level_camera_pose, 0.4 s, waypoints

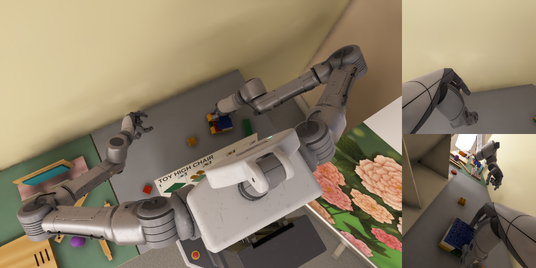R 149 1276 518, -1 100 -3, -98 -2 -22, 28, tips 15 19 122, 17 80 124, 7 48 68, -11 46 60. L -186 1222 475, 61 73 30, 45 0 -89, 27, tips 14 -21 134, 16 -81 135, 7 -47 80, -11 -43 71. Base. Camera 1335, 3 94 33, 100 -4 0
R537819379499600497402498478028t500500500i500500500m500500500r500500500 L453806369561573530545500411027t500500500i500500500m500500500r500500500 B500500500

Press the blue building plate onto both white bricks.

R537819380499600497402498478014t501510498i502490497 L453806369561573531545500411027
